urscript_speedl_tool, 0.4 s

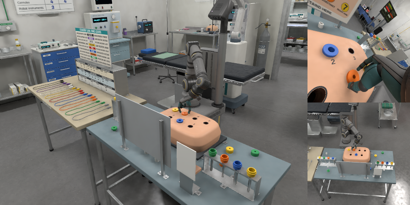R 164 622 1255, 1 100 0, -95 1 31, 26, tips 12 12 105, 13 64 106, 5 38 53. Base. Camera 757, -2 40 92, 100 4 0

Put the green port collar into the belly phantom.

speedl(in_tool([0.040, 0.153, -0.067, 0.00, 0.00, 0.00]), a=5)
rq_move(136)
set_thumb([0.000, -0.014, 0.000])
set_index([0.000, 0.019, 0.000])
set_middle([0.000, -0.002, 0.017])
set_base([0.000, 0.000, 0.000])
